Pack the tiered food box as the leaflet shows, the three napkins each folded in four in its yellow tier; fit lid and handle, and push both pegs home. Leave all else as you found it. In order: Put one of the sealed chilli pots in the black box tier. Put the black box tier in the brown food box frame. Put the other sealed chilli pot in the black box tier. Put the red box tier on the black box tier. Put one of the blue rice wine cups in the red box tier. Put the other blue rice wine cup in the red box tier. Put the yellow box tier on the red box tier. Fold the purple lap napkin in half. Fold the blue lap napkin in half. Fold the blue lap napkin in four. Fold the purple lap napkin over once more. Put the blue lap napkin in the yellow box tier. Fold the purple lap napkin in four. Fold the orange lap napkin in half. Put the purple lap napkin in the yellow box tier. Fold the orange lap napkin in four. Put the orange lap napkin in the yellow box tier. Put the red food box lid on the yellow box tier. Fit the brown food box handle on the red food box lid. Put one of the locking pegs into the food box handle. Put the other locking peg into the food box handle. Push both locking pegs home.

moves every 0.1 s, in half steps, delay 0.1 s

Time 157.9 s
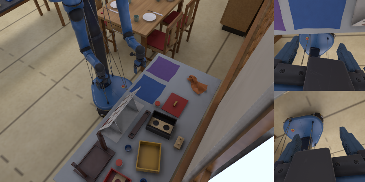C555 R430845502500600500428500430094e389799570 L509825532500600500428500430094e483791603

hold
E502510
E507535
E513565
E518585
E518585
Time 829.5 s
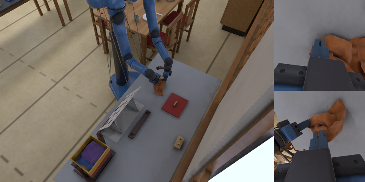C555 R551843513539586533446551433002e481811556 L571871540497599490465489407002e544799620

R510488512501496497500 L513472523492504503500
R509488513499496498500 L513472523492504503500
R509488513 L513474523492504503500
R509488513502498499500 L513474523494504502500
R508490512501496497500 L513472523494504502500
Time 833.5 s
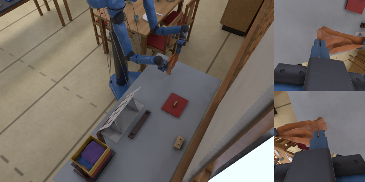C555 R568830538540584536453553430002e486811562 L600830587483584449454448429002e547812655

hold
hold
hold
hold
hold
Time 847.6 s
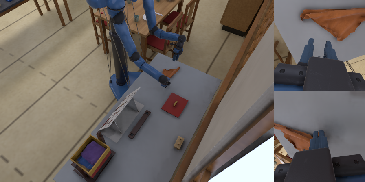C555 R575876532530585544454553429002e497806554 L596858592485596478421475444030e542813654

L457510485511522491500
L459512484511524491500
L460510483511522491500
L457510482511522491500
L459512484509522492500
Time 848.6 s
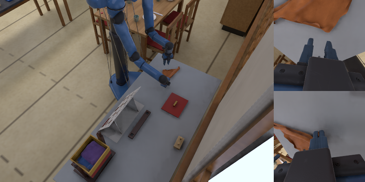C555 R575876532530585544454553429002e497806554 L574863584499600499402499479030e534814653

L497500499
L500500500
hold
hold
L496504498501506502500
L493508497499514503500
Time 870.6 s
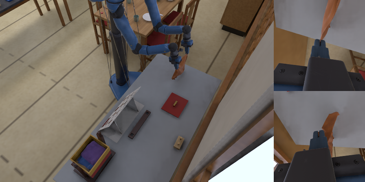C555 R590825536527596492421527555002e502794565 L618822579518596478418527551002e552795643

R485526510503500505500 L482524509503502505500
R485524510503498505500 L482524509503502505500
R485524510503498505500 L483524511503500505500
R485524510503500505500 L483524511503500505500
R483524511504500507500 L483524511503500505500
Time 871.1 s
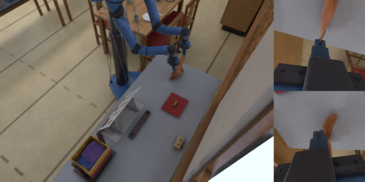C555 R586832538523597495420521555002e499795567 L613829582513597481418521553002e549797645

R483524511504500507500 L483524511503500505500
R483524511503500505500 L482522512503502505500
R482522512502500503500 L480522513503502505500
R481520510502500503500 L480520513502500506500
R479518511503500505500 L480518513502500506500
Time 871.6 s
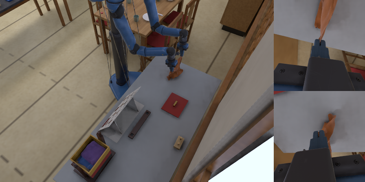C555 R581839542518598498419516556002e496797568 L608836586508598484417515554002e546798648

R480518513 L478518514502500503500
R480516513502498503500 L475516514502500503500
R478516514502498503500 L475516514502500503500
R478516514502500503500 L478516514502502503500
R478516514502500503500 L478516514502502503500
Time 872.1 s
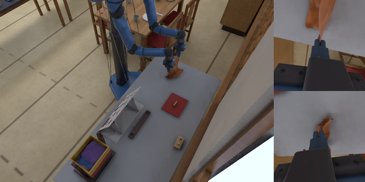C555 R576843545515599500418512556002e492798569 L603840589505599486416512554002e543800651

R478516514502500503500 L477516515502500503500
R478514514502500503500 L478516514502500503500
R478516514502500503500 L478516514502500503500
R478516514502500503500 L477516515502500503500
R478516514502500503500 L478516514502500503500
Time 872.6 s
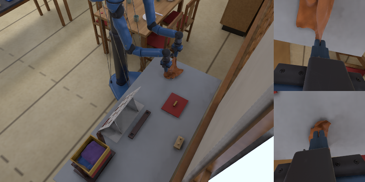C555 R570848549512599502417509556002e487800571 L597845593502599488416508554002e539801655

R479514511502500503500 L480514513
R481512510502500503500 L482512512501500502500
R485510510 L485510510502502503500
R490508507 L490508507
R495502503 L495504503
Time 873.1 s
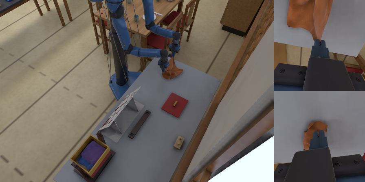C555 R565852552509599504417505556002e483801573 L592849597499599489417505555002e535802658

R498500501
hold
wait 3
R497502502 L497504502
R493506504 L492508505
R490508507 L488510508499498498500
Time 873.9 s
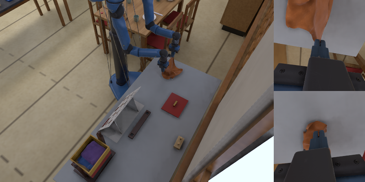C555 R564853553509599504417505556002e482801573 L591850598499599490417505555002e534802659

R487510509 L488512510
R484514508499500498500 L486514512499500498500
R484516508 L486516512
R484516508 L485516510499500498500
R485514510501500497500 L485516510
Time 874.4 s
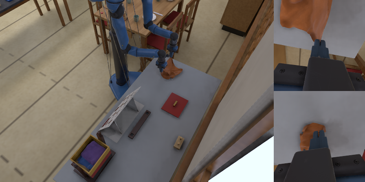C555 R560856555510599503417506556002e478802575 L587854600500599489416506555002e530803663

R485514510 L484516513501500497500
R482514509499500498500 L484516513
R482514509 L482518512499500498500
R482516509499500498500 L483518511
R484516508 L484518513499500498500
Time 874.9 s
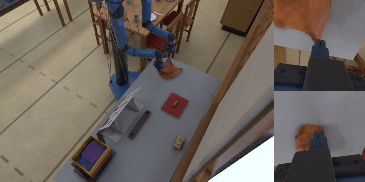C555 R555860558512599503417508556002e471803577 L583859604503599488417509554002e525803668

R484516508499500498500 L485516510
R485514510499500498500 L483516511499500498500
R483514511499500498500 L483516511
R483514511499500498500 L483516511498500497500
R482514509498500497500 L483516511
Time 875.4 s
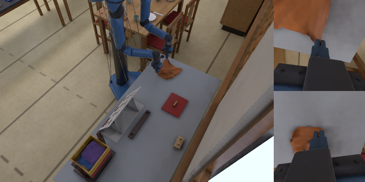C555 R551865560513599502418510556002e465803578 L578864607504599487417511554002e520802673

R482514509498500497500 L484516513499498498500
R485514510 L483516511498498497500
R483514511499500498500 L483516511498500497500
R483514511498500497500 L483514511498500497500
R483514511498500497500 L483514511
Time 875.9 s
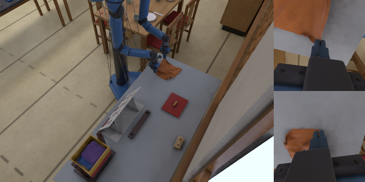C555 R546869563516599500418513555002e458803580 L574868610507599485417514553002e516802678

R485514510498500497500 L483516511498500497500
R483512511498502497500 L483516511498500497500
R483512511499502496500 L482514512498500497500
R483512511499500496500 L483512511498500497500
R482512509498500497500 L482512512498500497500
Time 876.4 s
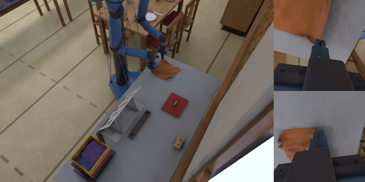C555 R542873566520598498419517556002e452802580 L569872613510598483417518553002e512800684

R483510511497500495500 L481512510497500495500
R482510512497500495500 L482510512497500495500
R483510511497500495500 L483508511497500495500
R487508509498500497500 L483508511
R490506507498500497500 L487508509498500497500
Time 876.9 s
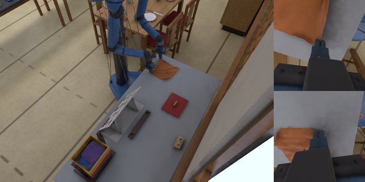C555 R537876569524597495420522555002e446801580 L564875616515597481418523552002e508798690

R492506505 L492506505
hold
L498500501
hold
hold
R498500501499502498500 L500500500
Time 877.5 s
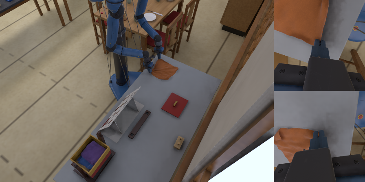C555 R536877570525597494420524555002e444800580 L563876617516597480418524552002e508798691

R498502501497502495500
R498502501496500493500
R498504501495500492500
R498506501493502490500
R497506499493502490510
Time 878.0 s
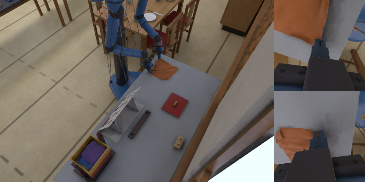C555 R536878570531595490422531555002e441800579 L563877618516597480418524552002e508798691

R497504502493502490504
R497504502495502492507
R497502502
R497500502498500501500
R495500503501500504500
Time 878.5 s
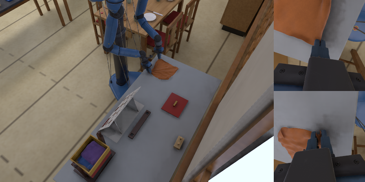C555 R535879571535592486425537554005e438799578 L563876617516597480418524552002e508798691

R493502504503500508515
R490502507502498511500
R488500508502498511500
R487500509504500509500
R485500510504500509500
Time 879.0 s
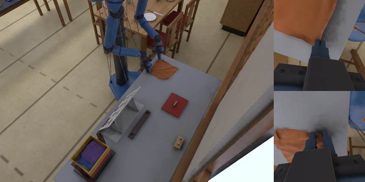C555 R532879573528595488422530554019e439799578 L563877617516597480418524552002e508798691

R483500511504500509500
R483498511504500509504
R483492511504500509500
R485486510503500508508
R490478507502500506500
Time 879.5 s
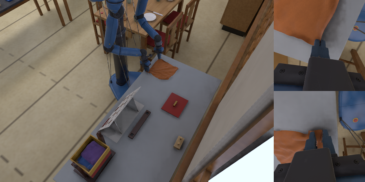C555 R528878576520598491419521555020e439799577 L563877617516597480418524552002e508798691

R495472503501500504504
R500468500501502504500
R507468496502506506506
R523472487504514507500
R537474480504520507507
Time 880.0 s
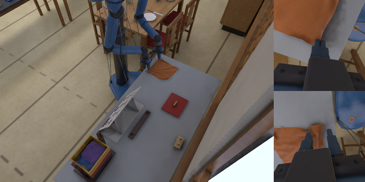C555 R528870575515599492420516558037e440799577 L562876618516597480418524552002e508798691

R548478475505526508500
R552482473507528507506
R552484470507530507500
R551488472505530508500
R550496474503528505500
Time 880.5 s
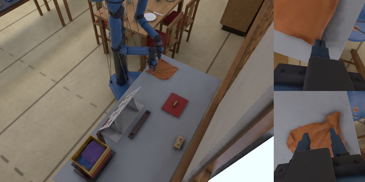C555 R541865568506600496438507578050e456802579 L563877618516597480418524552002e508798691

R547504474501526502504
R546510475500524500500
R546514475500522500500
R545514478498522501500
R545514478498524501504
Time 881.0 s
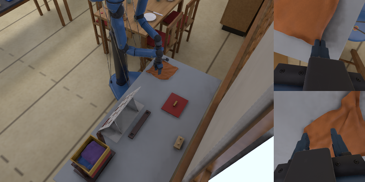C555 R556867560503600496460505591054e476802576 L563876618516597480418524552002e508798691

R544514476500524500500
R544514476500522500500
R544514476497522499500
R542514477497522499500
R536518481500518500500
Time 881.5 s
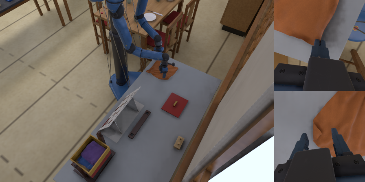C555 R567871554501600495479505598058e488800574 L563877617516597480418524552002e508798691

R526522485500514500503
R514520493
R506516498
R500514500
R498510501
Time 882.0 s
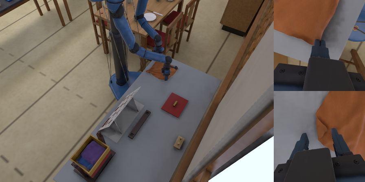C555 R572877551500600495487505599060e496797571 L563877617516597480418524552002e508798691

hold
hold
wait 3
R500502500
R499504498
R499506498
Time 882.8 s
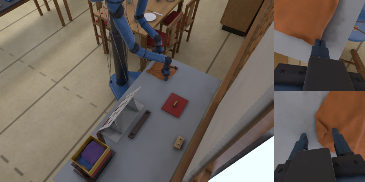C555 R571878551501600495487505599061e496797571 L563877618516597480418524552002e508798691

R500506500
R500508500
R499508498
R498506494
R501502490502502499500
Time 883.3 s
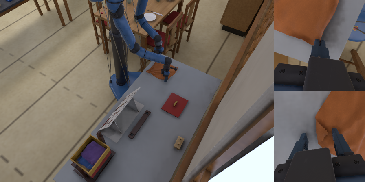C555 R571880551500600495487505599061e497797571 L563877617516597480418524552002e508798691

R501502487
R502500484500500500500
R502500484
R503500486
R501500487
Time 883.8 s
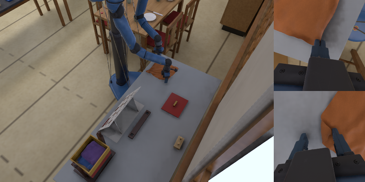C555 R572881547501600495488505599061e498796570 L563877617516597480418524552002e508798691

R501498487
R503498486
R503500486
R503500486
R503500486
